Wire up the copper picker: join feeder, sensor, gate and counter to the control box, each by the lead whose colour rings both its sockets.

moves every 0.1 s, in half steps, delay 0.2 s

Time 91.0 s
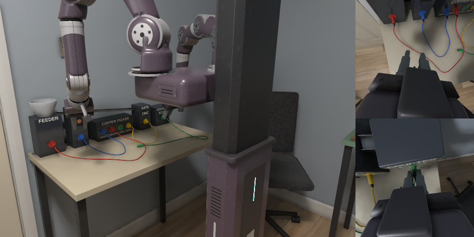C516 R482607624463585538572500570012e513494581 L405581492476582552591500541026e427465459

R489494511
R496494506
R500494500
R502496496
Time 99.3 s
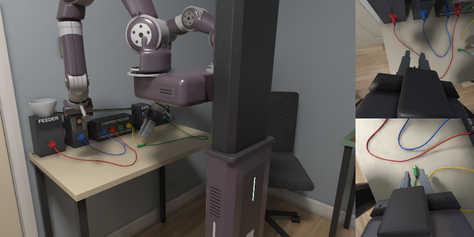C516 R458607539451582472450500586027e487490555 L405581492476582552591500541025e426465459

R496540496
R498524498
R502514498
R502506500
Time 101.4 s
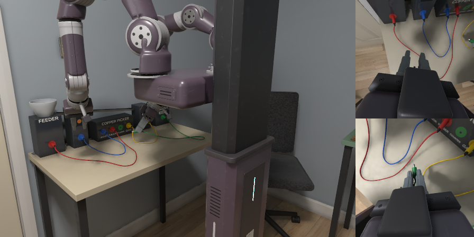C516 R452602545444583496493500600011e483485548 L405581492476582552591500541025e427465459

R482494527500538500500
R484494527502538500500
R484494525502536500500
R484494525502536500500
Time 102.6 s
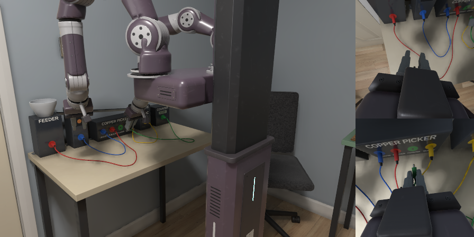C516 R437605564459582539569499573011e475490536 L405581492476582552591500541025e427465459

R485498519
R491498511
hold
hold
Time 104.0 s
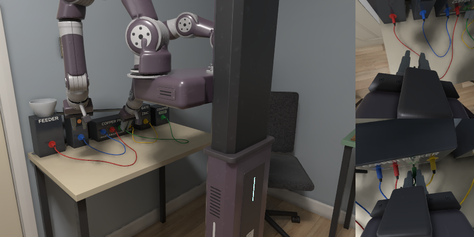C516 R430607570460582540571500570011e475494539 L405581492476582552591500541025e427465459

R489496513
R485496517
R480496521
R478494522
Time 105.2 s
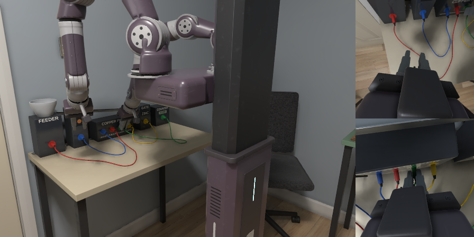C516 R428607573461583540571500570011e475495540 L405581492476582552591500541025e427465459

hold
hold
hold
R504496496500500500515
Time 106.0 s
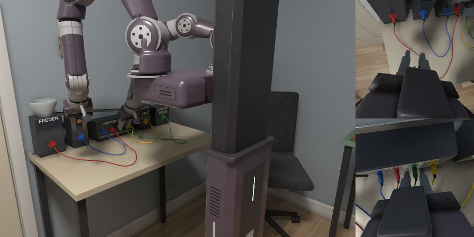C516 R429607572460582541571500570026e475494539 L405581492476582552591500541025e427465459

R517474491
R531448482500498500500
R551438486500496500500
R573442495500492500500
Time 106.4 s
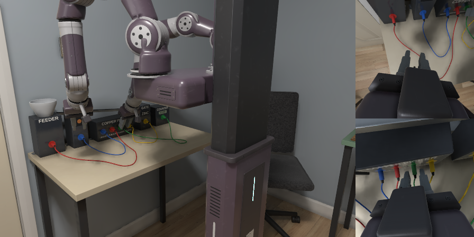C516 R431603571460582540571500570026e475492539 L405581492476582552591500541025e427465459

R587456512500490500500
R596470525500488500500
R602478530500486500500
R602480530500486500500
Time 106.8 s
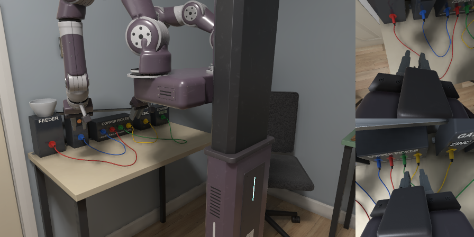C516 R447592571457582538566500575026e481478542 L405581492476582552591500541025e427465459

R604478528500486500500
R602478528500486500500e575480574 Le502500500
R600480529500486500500
R600480529500486500500
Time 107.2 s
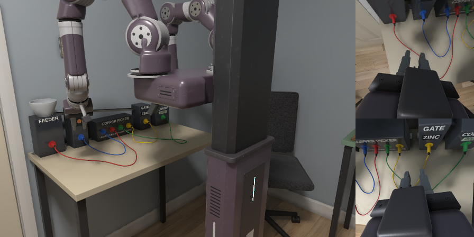C516 R469588578453582533558500582026e495472556 L405581492477582552591500541025e427465459

R602480530500486500500
R598480527500486500500
R583482522500488500500
R561488517500492500500
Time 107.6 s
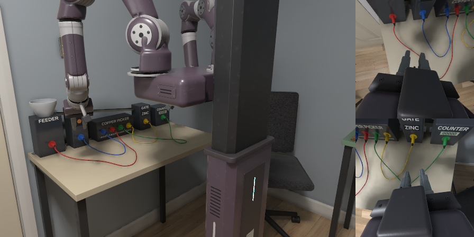C516 R491583584450582528548500588026e516468570 L405581492476582552591500541025e427465459

R533492510500496500500
hold
hold
hold
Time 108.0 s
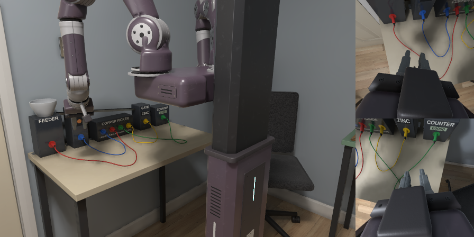C516 R502581588448582525543500590026e532465576 L405581492476582552591500541025e427465459

hold
hold
hold
hold
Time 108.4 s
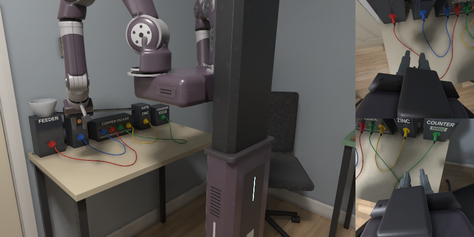C516 R502581588448582525543500590026e532465575 L405581492476582552591500541025e427465459

hold
hold
hold
hold
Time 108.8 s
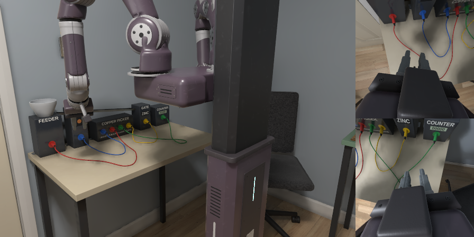C516 R502581588448582525543500590026e532465575 L405581492476582552591500541025e427465459

hold
hold
hold
hold
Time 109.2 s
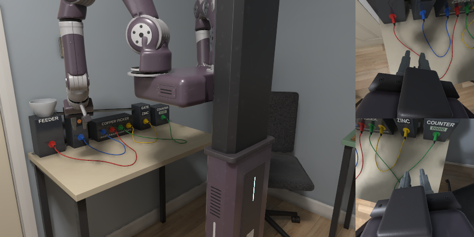C516 R502581588448582525543500590026e532465575 L405581492476582552591500541025e427465459

done
